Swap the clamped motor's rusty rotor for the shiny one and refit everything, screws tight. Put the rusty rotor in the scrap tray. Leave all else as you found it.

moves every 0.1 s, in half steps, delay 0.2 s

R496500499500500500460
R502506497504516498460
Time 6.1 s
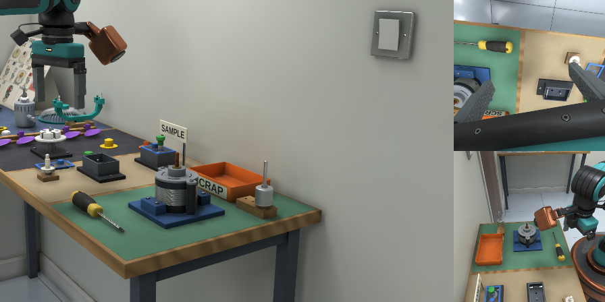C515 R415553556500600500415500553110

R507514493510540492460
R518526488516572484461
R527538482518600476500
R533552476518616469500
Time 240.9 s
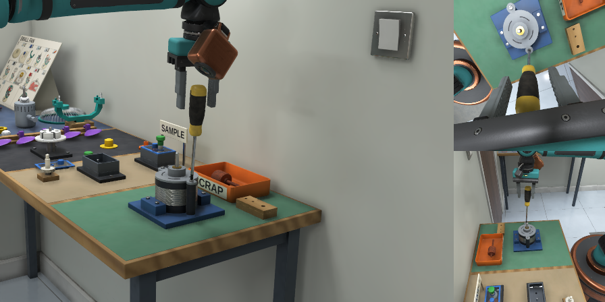C515 R490547527495599509588500547055

hold
hold
hold
R497500498500500500460
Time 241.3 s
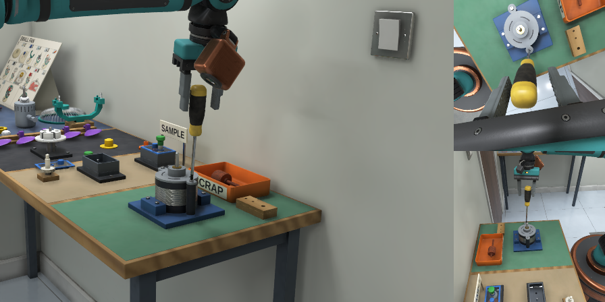C515 R491547525492599515588500547055

R497500498500500500460
R497500498500500500460
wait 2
R497498501501500498460
hold
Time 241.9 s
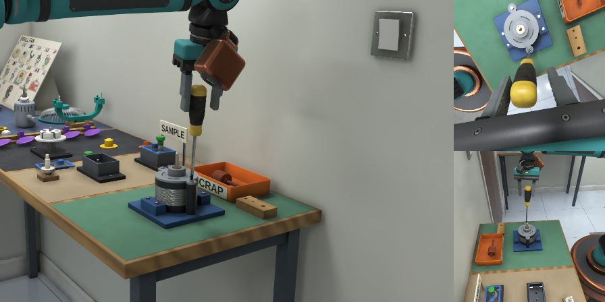C515 R491547525492599515588500547031

hold
hold
R495498504498500499500
R492498509495500497500
R487498516490500493500
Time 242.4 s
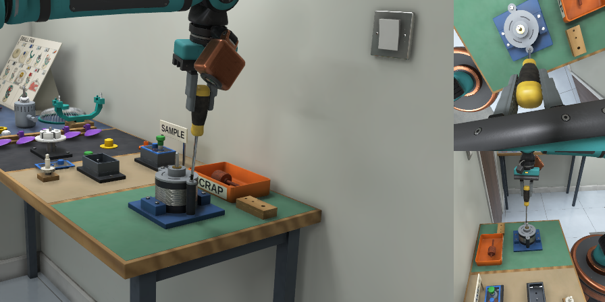C515 R491547525492599515588500547029

R486498522487502491500
R484498523485500490500
R484498523484500492500
R487498520487500491500
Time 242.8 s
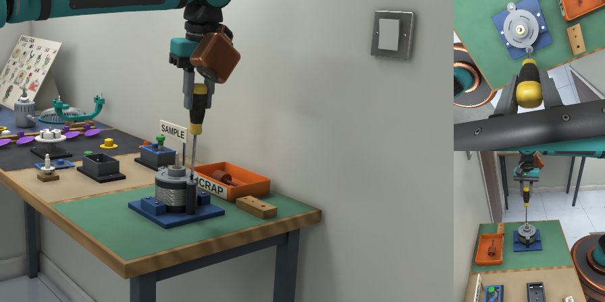C515 R490547528496600507589500546029

R487498516490500493500
hold
hold
hold
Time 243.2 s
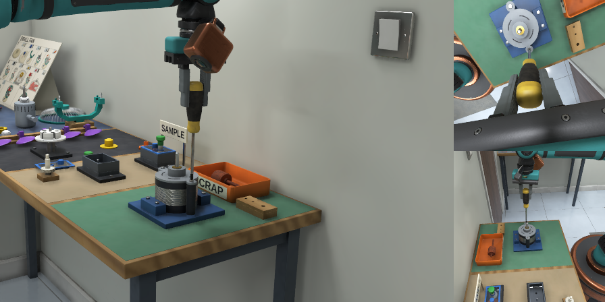C515 R488546530500600500588500547029

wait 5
R494500501500526500500
R496500502498550499500
R496500502498572499500
R497500501500574500500
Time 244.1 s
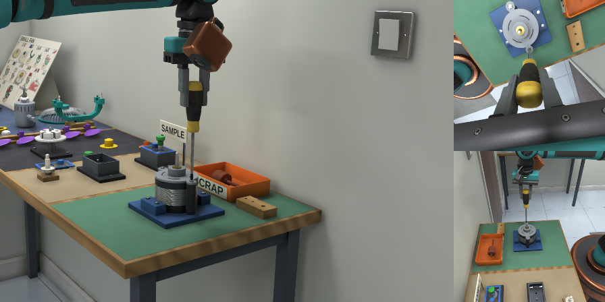C515 R488546531501600499591500541029

R497500501500560500500
hold
R496502499500514500500
hold
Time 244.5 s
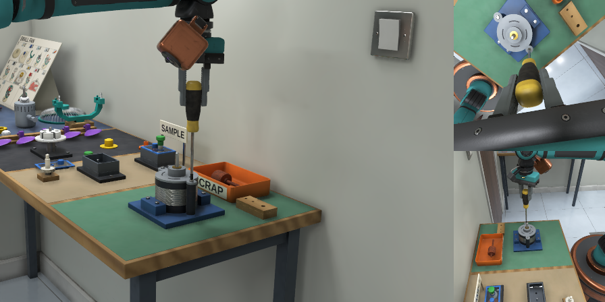C515 R488546531501600499600500509030

hold
hold
R498502499500530500500
R498502499500552500500
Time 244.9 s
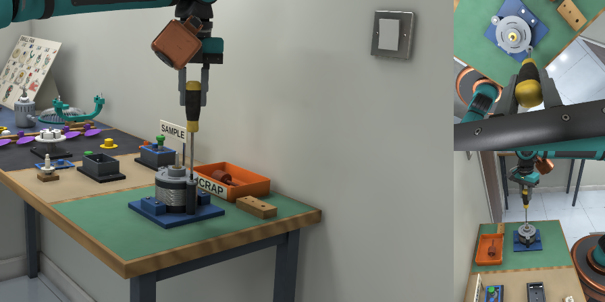C515 R488546531501600499600499504029

R498502499500552500500
R498502499500536500500
hold
R498502499500510500500
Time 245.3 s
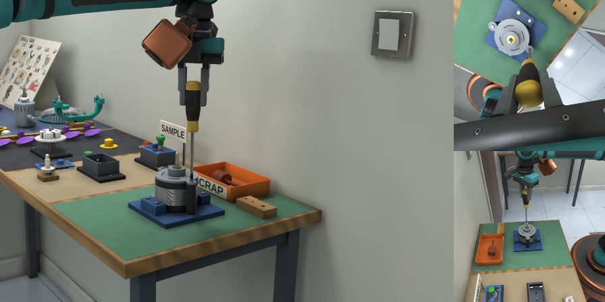C515 R488546531500600499599500484029

hold
hold
R497486498
R496470499
R489450498497502501500
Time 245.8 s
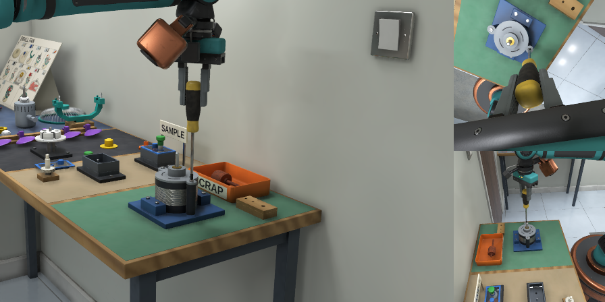C515 R488546531500600499598500481029

R476438493496494499500
R448448484488476499500
R417480476477458502500
R401546479468440501500
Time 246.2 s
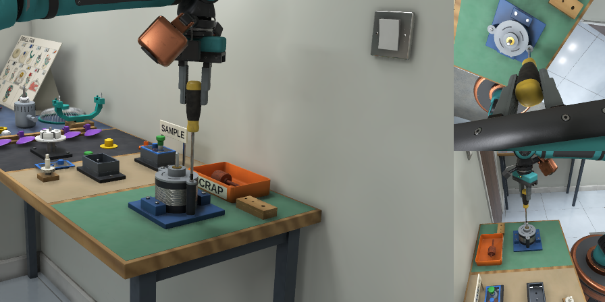C515 R487541530500600497598500482029

R387570475462432499500
R382578472463428494500
R383582470462430492500
R388588473465430488500
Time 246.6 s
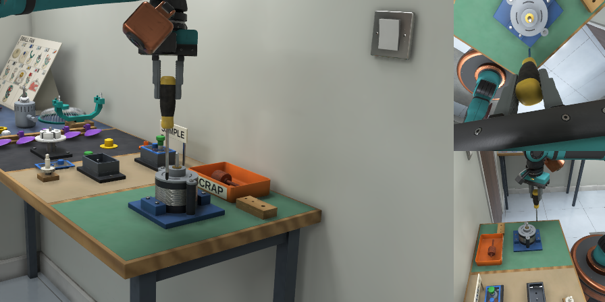C515 R471546527504598480599499515029

R394586475468434486500
R411576482476444486500
R432560486482458488500
R458550491490474493500
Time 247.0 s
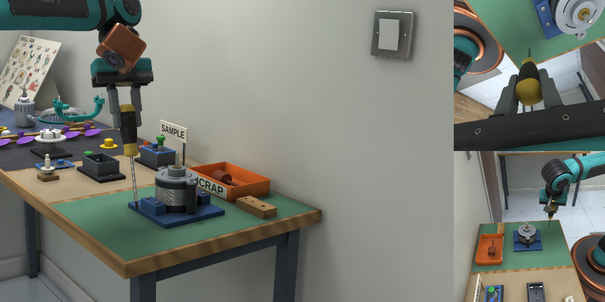C515 R453561523521592466585500552029

R478544497495488497500
R491534499
R496524499
hold
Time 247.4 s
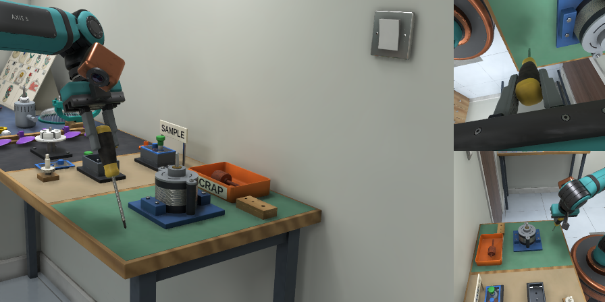C515 R446569521530588464577500564029

hold
R498506499
hold
hold
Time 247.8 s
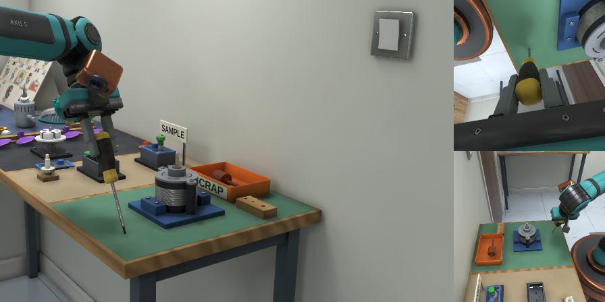C515 R446571521531588464576499564029

R486518514502500501507
R473534530503500502500
R457554546504500505507
R451566556504500505500
R448576557506500506500
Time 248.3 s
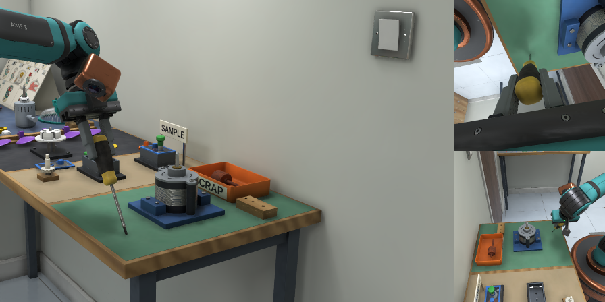C515 R443575525531588465576499565030

R452584554
R458588544507502504500
R464590536507500504500
R473584525
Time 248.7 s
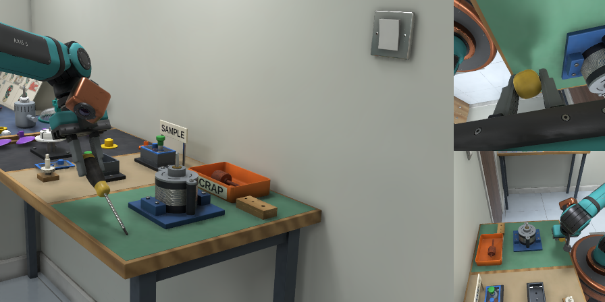C515 R436588534528590466576500565030

R481576518504500505500
R488562511
R492550509
R493530503
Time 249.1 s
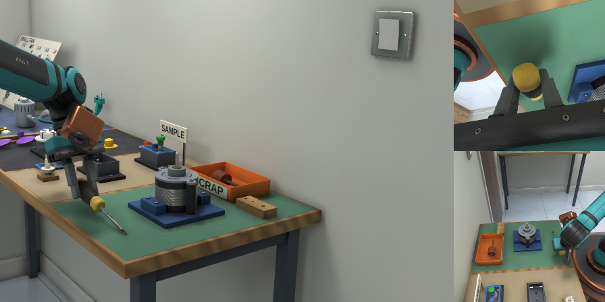C515 R432601538526591468577500564030

hold
hold
hold
hold
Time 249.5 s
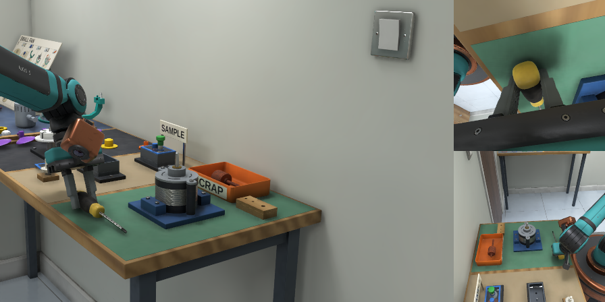C515 R432605539526591469576500564029

R498500499500500500516
hold
hold
hold
R497498501
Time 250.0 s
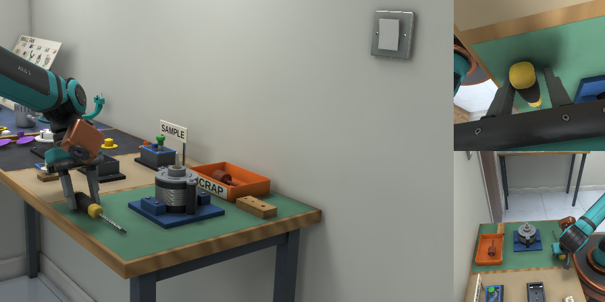C515 R432605539526591469576500565045

R497486501
R497472501
R496450499502500501500
R496432499505500503540
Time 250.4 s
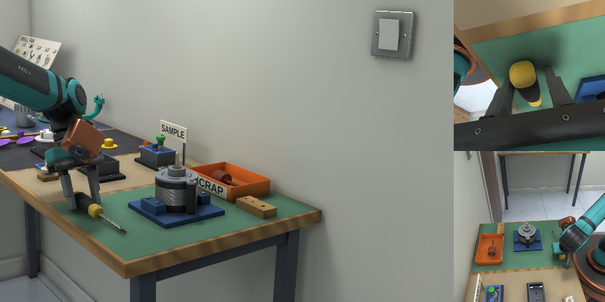C515 R432604539526591469576500564045

R493414503515500510540
R492402504525500519540
R489388509536500529540
R489384509542500535540
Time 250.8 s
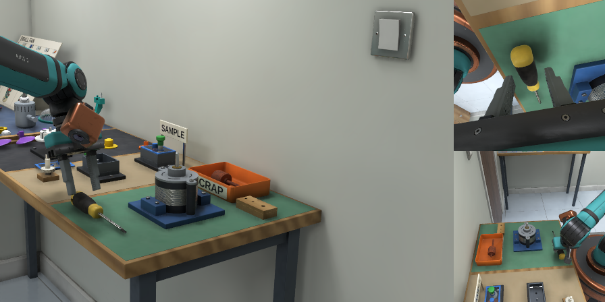C515 R432593539523593473576500564045

R488398511538500533540
R490420508531500526538
R494452506519500515500
R496478502509500508500
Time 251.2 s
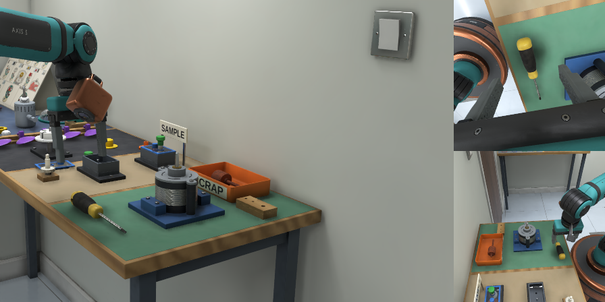C515 R430575540505600494577500564101

hold
hold
R496500499
hold
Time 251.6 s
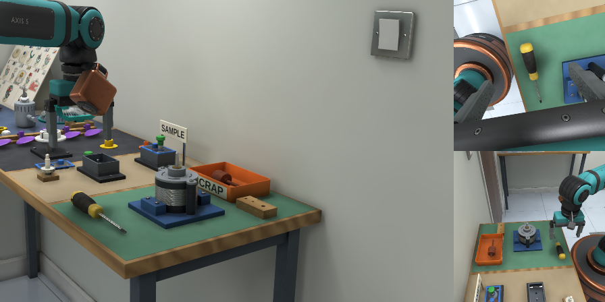C515 R430570541500600500576500564110

hold
hold
hold
hold
R498502499
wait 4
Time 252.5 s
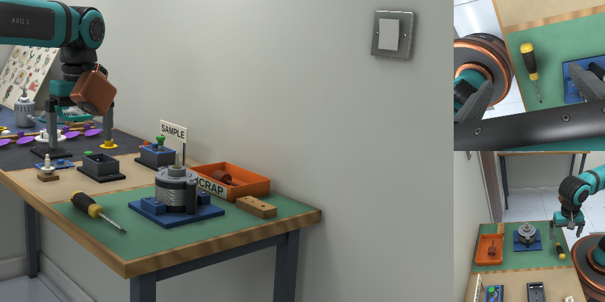C515 R430571541500600500577500564110

hold
hold
hold
hold
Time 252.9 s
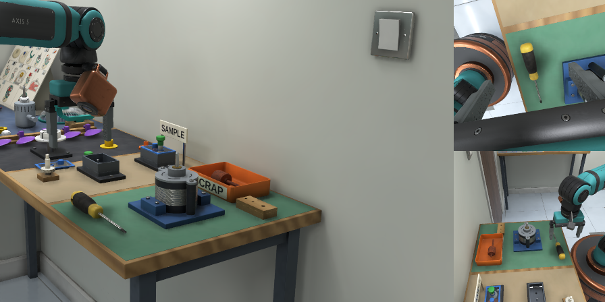C515 R430571541500600500577500564110

hold
hold
hold
hold
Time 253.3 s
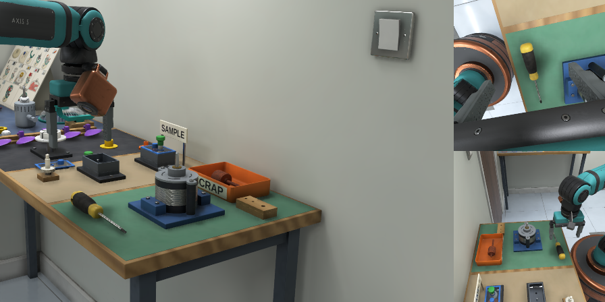C515 R430571541500600500577500564110

done
